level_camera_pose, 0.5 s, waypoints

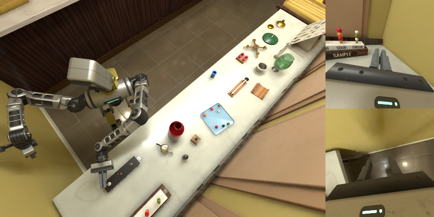R -726 935 95, -30 91 -27, -67 0 74, 45. L -286 923 -74, 19 0 -98, -98 0 -19, 6. Base. Camera 1905, 3 92 38, 100 -4 0
R318734274470591473433500574045 L428731231519500402402500481006 B500500500

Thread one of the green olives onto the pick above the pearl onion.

L428739232519501402402500481008
